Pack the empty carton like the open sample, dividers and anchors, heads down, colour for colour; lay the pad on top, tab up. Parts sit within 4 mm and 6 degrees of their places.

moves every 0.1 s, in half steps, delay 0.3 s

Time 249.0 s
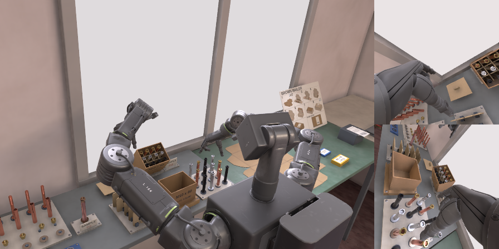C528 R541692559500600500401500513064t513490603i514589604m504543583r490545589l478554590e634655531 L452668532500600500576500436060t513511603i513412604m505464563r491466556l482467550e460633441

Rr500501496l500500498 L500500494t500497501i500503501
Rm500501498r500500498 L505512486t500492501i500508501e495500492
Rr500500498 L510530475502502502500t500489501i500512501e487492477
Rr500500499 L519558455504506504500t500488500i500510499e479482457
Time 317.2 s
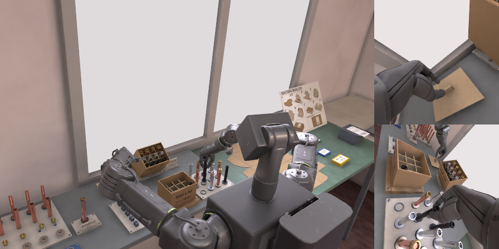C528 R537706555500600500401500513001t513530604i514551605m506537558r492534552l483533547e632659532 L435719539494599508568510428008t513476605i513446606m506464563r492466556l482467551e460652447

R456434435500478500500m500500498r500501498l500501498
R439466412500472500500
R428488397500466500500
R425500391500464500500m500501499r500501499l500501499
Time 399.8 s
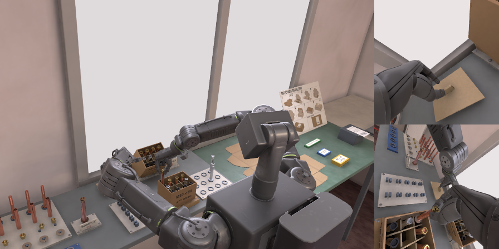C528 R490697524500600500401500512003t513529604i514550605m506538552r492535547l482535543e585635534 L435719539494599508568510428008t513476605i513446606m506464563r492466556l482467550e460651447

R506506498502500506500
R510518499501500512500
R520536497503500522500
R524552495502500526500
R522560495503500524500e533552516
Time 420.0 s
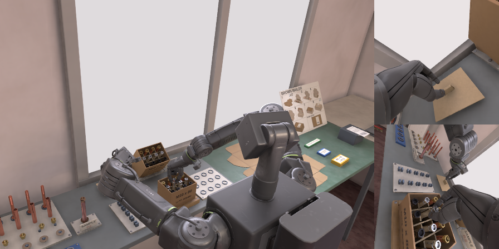C528 R503707523500600500401500512002t514529605i514549606m506537553r491536547l482535543e594632534 L435719539494599508568510428008t513476605i513446606m506464563r492466556l482467550e460651447

Rt500499500i500501500
Rt500499500
Rt500498500i500502500
Rt500498500i500502500
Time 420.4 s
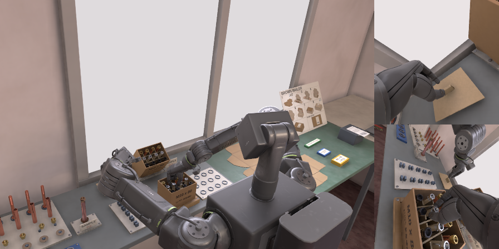C528 R503712523500600500401500512003t514528605i513550606m506537553r491536547l482535543e592636535 L435719539494599508568510428008t513476605i513446606m506464563r492466556l482467550e460651447

Rt500496500i499505500m500500501r500499501l500500501
Rt499497500i499503500m500498503
Ri499501499m500499506r500499505l500499503
Rt499501499m500500504r500499504l501497504
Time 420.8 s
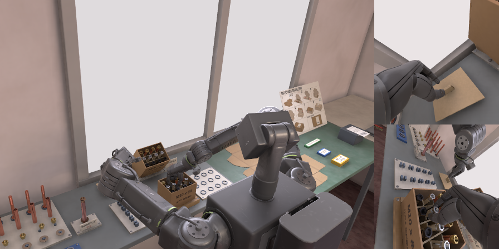C528 R503712523500600500401500512007t514525605i513552606m506537553r491536547l482535543e592636535 L435719539494599508568510428008t513476605i513446606m506464563r492466556l482467550e460651447

R500496498m500500502l501498505
R500484498t500501500m500500502r500499503e498484496
R502464498l500500502
R502436498m500500502
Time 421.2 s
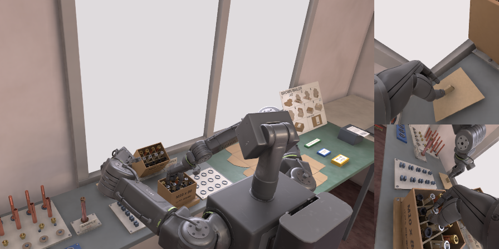C528 R503712523500600500401500512009t513524604i513554605m506536558r492534551l482533546e592636535 L435719539494599508568510428008t513476605i513446606m506464563r492466556l482467550e460651447

R506414500m500500502r500500502l500500501
R521410513
R542422529m500500502
R571444550e586492497
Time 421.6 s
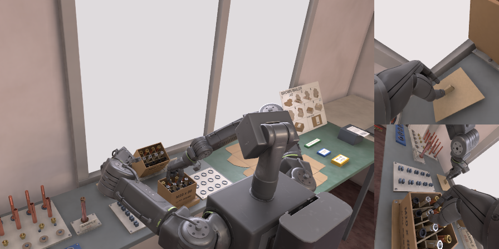C528 R503705523500600500401500512009t513524605i513555605m506536560r492533554l482532549e593633535 L435719539494600508568510428008t513476605i513446606m506464563r492466556l482467550e460651447

R594464568m499501501e604512498
R607478579e615526495
R613486581e615538491
R613490583e609544487
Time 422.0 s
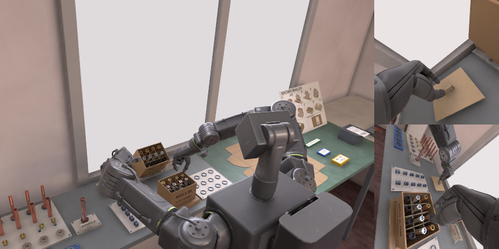C528 R510693529500600500401499512008t513524605i513555605m506536562r492533555l482532550e603628533 L435719539494600508568510428008t513476605i513446606m506464563r492466556l482467550e460651447

R611490581e599544482
R600492572
R584494561
R563496546
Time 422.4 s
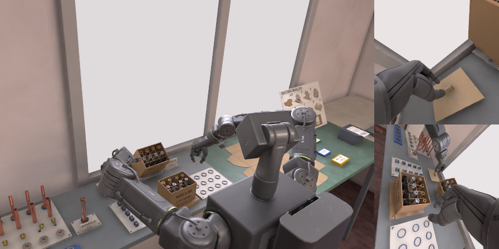C528 R528691542499600500401499512009t513524605i513555605m505537562r492533555l482532550e623633532 L435719539494599508568510428008t513476605i513446606m506464563r492466556l482467550e460651447

R542496529
R523496515
hold
hold
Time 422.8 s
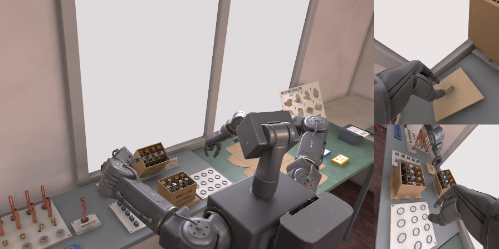C528 R542690553499600500401499512009t513524605i513555605m505537562r492533555l482532550e635639529 L435719539494599508568510428008t513476605i513446606m506464563r492466556l482467550e460651447

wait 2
L500508498
L500520498500500502500
L500532498
L500536498
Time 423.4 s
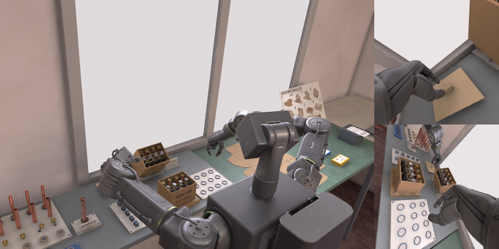C528 R544690554500600500401500512009t513524605i513555605m505537562r492533555l482532550e637640528 L435719539494599508568510428008t513476605i513446606m506464563r492466556l482467550e460651448

L502532498
L502524498
L502514496
L500506496
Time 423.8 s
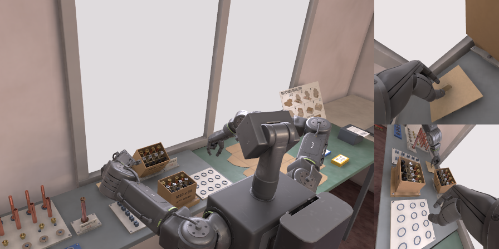C528 R544690554500600500401500512009t513524605i513555605m505537562r492533555l482532550e637640528 L435723540493599507568510428008t513476605i513446606m506464563r492466556l482467550e461654449

hold
Lt500496500i500504500
Lt500494500i501506500
Lt500494500i501506500
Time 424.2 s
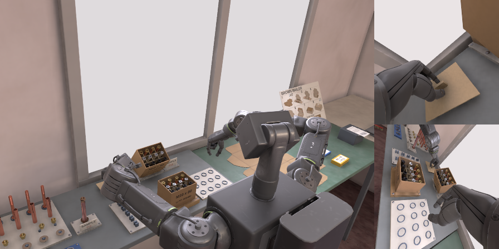C528 R544689554500600500401500512009t513524605i513555605m505537562r492533555l482532550e637640528 L435726540493599507568510428008t513476605i513446606m506464563r492466556l482467550e462656449

Lt500495500i501506500
Lt500495500i501506500
Lt500495500
Lt500497499i500505498l500500499
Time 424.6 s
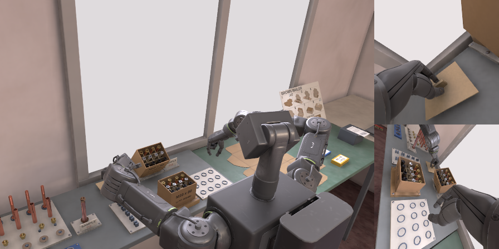C528 R544690554500600500401500512009t513524605i513555605m505537562r492533555l482532550e637640528 L435726540493599507568510428000t513470605i513451606m506464563r492466556l482467550e462656449

Lt500494497i501509497m500500498r500500498l500500498
L500498498i501508497m500500497
L500484498t501491497i502509497r500500497l501500498
L502464496t501492498i501508498m500500497l501500498
